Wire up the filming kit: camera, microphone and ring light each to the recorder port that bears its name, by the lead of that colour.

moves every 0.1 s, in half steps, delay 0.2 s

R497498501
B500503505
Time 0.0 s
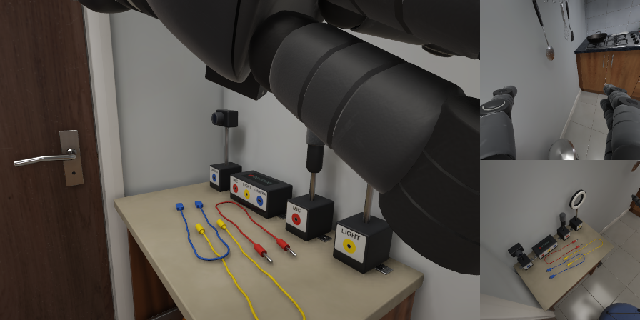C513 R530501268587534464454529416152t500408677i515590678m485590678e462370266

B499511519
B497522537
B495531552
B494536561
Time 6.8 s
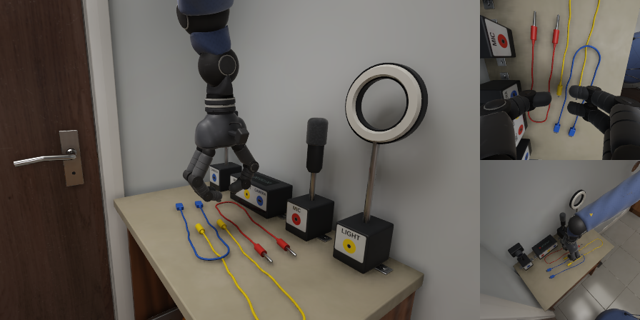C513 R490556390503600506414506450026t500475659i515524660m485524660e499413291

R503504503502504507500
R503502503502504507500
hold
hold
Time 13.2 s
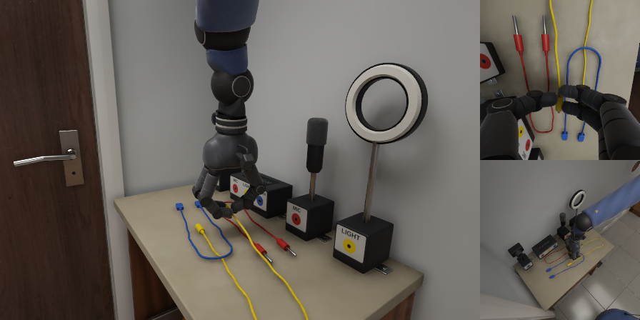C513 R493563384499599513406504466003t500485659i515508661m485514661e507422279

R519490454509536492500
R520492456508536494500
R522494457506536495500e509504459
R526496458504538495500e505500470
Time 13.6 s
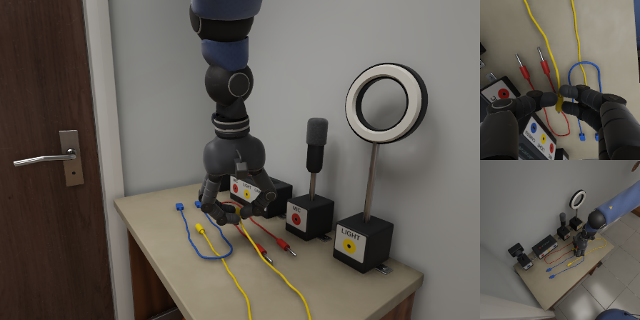C513 R498562374508598521401510492003t500485659i515508661m485514661e512423265

R527498460501538496500e505504477
R529500463498538499500e509516480
R532502466497538501500e515536473
R535502469497536503500e517542474
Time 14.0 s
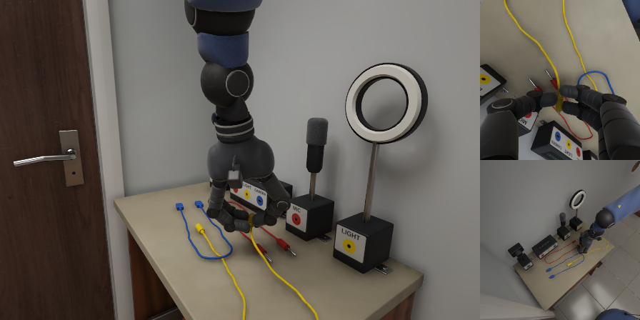C513 R504561365517596521403513520003t500485659i515508661m485514661e513423257

R537506470496536505500
R538506474496536507500
R539508477495536509500
R539508477494536511500
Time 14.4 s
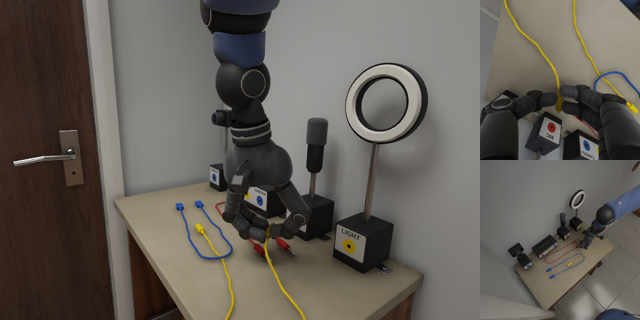C513 R512562358519597514411511545003t500485659i515508661m485514661e516429252

R543508478496536511500
R546508481496536511500e506518489
R549506484498534512500e505520491
R550506488498532512500e506524494
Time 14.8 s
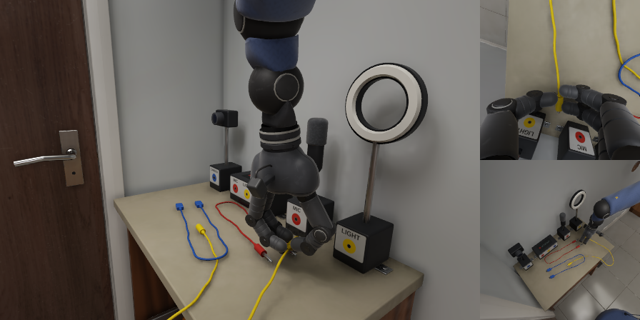C513 R521565353514599507426506567003t500485659i515508661m485514661e517433250

R547504496499526510500e506524502
R541502509501514504500e503516511
R529498515500506500500
R512496510
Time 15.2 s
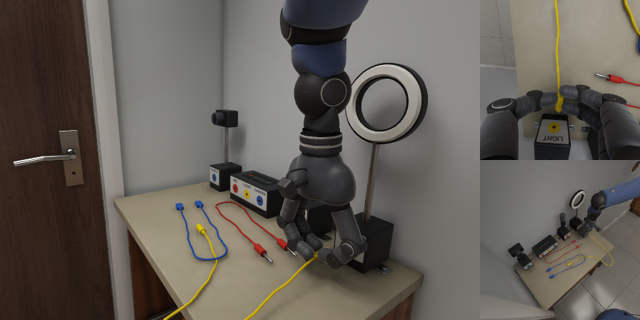C513 R532567350506600503443501582003t500485659i515508661m485514661e518436248

hold
hold
hold
Rt500513492i500489494m500489494
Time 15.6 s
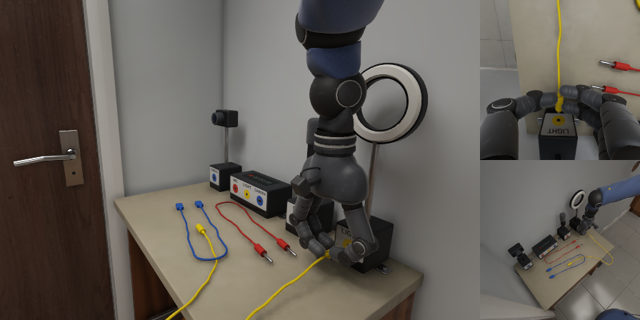C513 R536567352506600503445501584003t500485659i515508661m485514661e518437250

R501498503t500515490i500487492m500487493
R505498506500498500500t500516490
R506498506m500486493
R506498506
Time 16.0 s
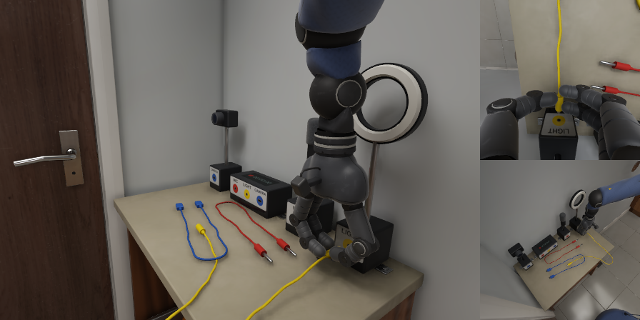C513 R536567352506600503445501583003t500485659i515508661m485514661e518437251

R506498506502500501500
R506498506
R506498506
R506498508
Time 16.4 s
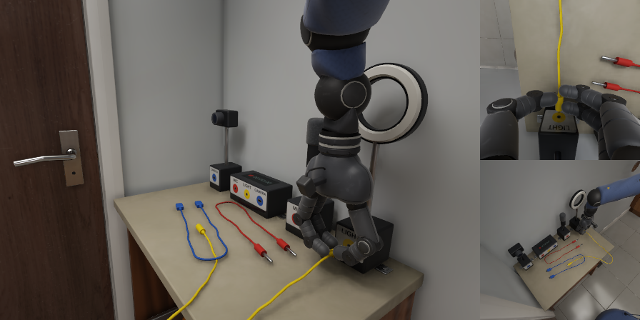C513 R538567353505600504444500583003t500485659i515508661m485514661e518438251

R506496508
R506496506
R506496506
R508498507
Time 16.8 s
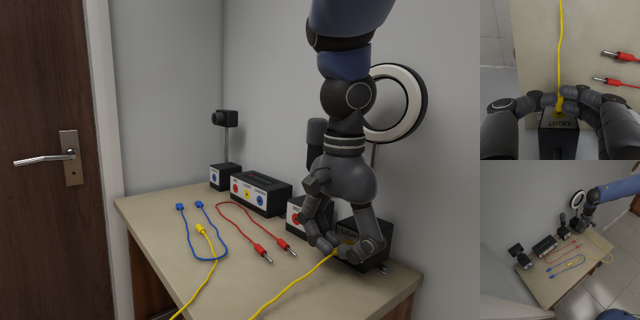C513 R540567355505600504444499583003t500485659i515508661m485514661e518438253

R510498507
R512496510
R512496510
R512496510
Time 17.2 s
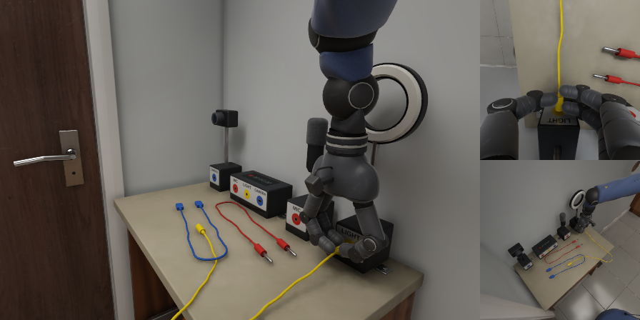C513 R541567356505600504444499583003t500485659i515508661m485514661e518439254

R515496511
R519496514
R497496501
hold
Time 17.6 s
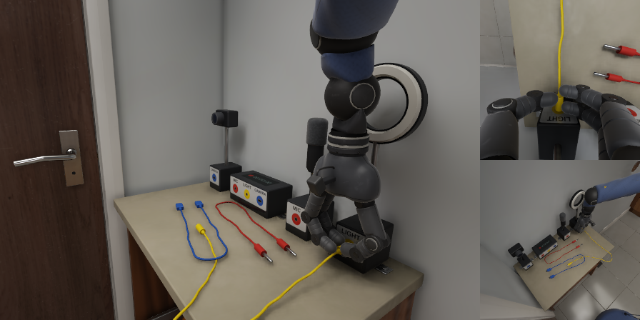C513 R542567356505600504444500583003t500485659i515508661m485514661e518439255

hold
hold
hold
hold
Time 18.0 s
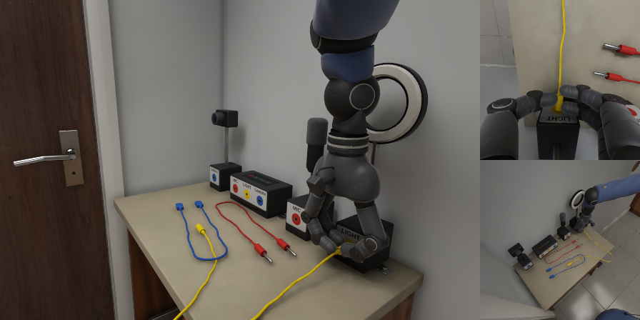C513 R542567357505600504444500583003t500485660i515508661m485513661e518439254

Rt500515490i500488492m500488493
R498494499t500506494i500497495m500496496
Rt500496499i500508498m500504499
Rt500493500i500512499m500507499
Rt500492501i500513500m500508500
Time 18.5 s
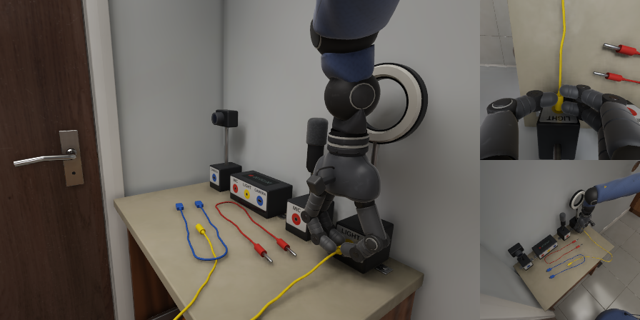C513 R542567356505600504444499583004t500485659i515509661m485514660e518439254

R496496501i500508501m500507501
Rt500498499i500503500m500505500
Rt500500499m500501500
Ri500499500m500499500
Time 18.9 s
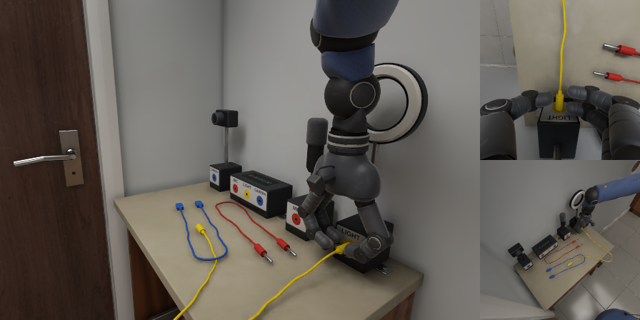C513 R542567356505600504444499583021t500477659i515521660m485521660e518439254

hold
R496496499
hold
R492484498t500498500i500502500m500501500
R485464493
R474452496499492497500t500497500i500503500m500503500
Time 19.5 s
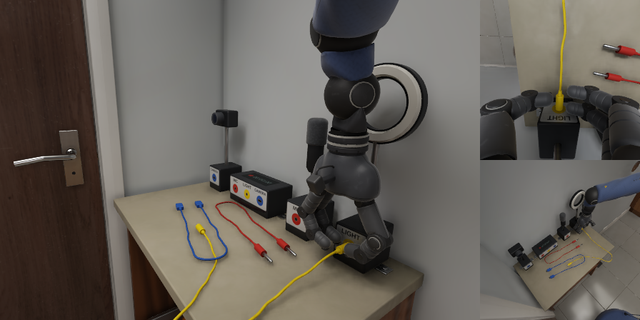C513 R542567356505600504444499583020t500478658i515520660m485521660e518439254

R456456505498482493500m500502500
R445468514499472489500e491468510
R443482522500468487500
R447492523502466486500
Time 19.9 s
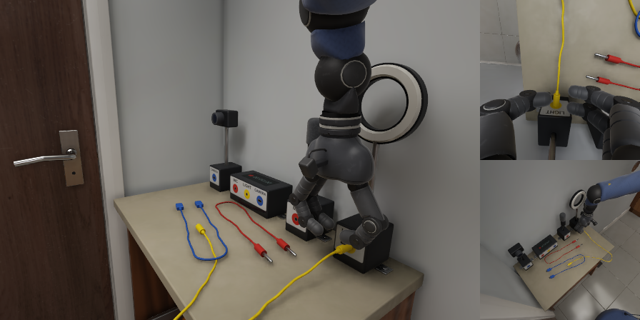C513 R537559356507600504439501579025t500475658i515523660m485523660e517434252

R447496523504466487500
R449498522504466489500
R447498523504464489500
R446498525506464489500e496490507
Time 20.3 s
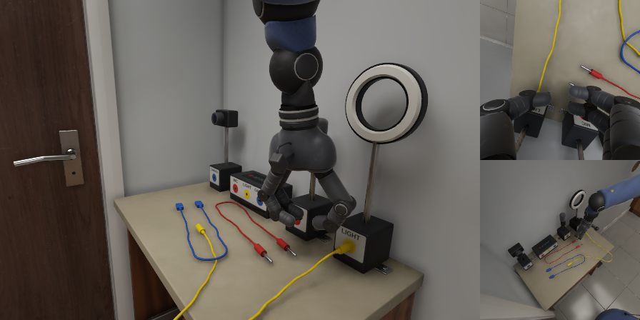C513 R526557360516598508422507562026t500475658i515523660m485523660e515429254

R446496525505464491500e498496506
R446496525504464495500e499498504
R446500525503464499500
R446500525502464501500
